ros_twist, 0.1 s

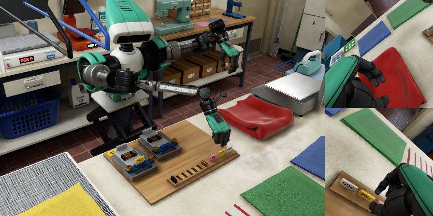R 707 -4 86, -2 1 -100, 100 -8 -2, 7, tips 15 31 124, 15 62 125, 6 43 74, -10 40 66, -21 39 60. L 482 304 264, 1 0 -100, -100 0 -1, 24, tips 15 -28 124, 24 -66 125, 7 -66 125, -10 -40 66, -22 -39 60. Base. Camera 1347 -924 870, -64 59 -49, 67 74 2

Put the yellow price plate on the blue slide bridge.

right_twist: {linear: {x: 0.020, y: 0.005, z: 0.000}, angular: {x: 0.00, y: 0.00, z: 0.00}}
right_gripper: {position: 0.007}
right_thumb: {thumb_x: 0.000, thumb_y: 0.000, thumb_z: 0.000}
right_index: {index_x: 0.000, index_y: 0.000, index_z: 0.000}
right_middle: {middle_x: 0.000, middle_y: 0.000, middle_z: 0.000}
right_ring: {ring_x: 0.000, ring_y: 0.000, ring_z: 0.000}
right_little: {little_x: 0.000, little_y: 0.000, little_z: 0.000}
left_twist: {linear: {x: 0.000, y: 0.000, z: 0.000}, angular: {x: 0.00, y: 0.00, z: 0.00}}
left_gripper: {position: 0.024}
left_thumb: {thumb_x: 0.000, thumb_y: 0.000, thumb_z: 0.000}
left_index: {index_x: 0.000, index_y: 0.000, index_z: 0.000}
left_middle: {middle_x: 0.000, middle_y: 0.000, middle_z: 0.000}
left_ring: {ring_x: 0.000, ring_y: 0.000, ring_z: 0.000}
left_little: {little_x: 0.000, little_y: 0.000, little_z: 0.000}
cmd_vel: {linear: {x: 0.000, y: 0.000}, angular: {z: 0.00}}
